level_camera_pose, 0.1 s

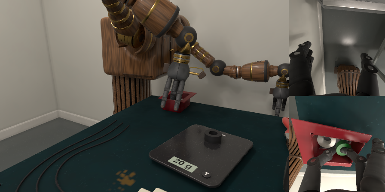R 101 269 781, -18 98 -1, -26 -5 -96, 9, tips 0 -11 145, 23 93 137, 0 16 146, -23 89 139. L 726 472 1125, 0 100 0, -55 0 -84, 126, tips 0 76 145, 23 -74 147, 0 -74 147, -23 -74 147. Camera 1077, -1 30 95, 100 3 0
R525567445482598499474495404009t500500500i500500500m500500500r500500500 L682618531500600500445500416126t500500500i500500500m500500500r500500500

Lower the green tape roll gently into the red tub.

R525565445482598499474495404009i500498502 L681618531
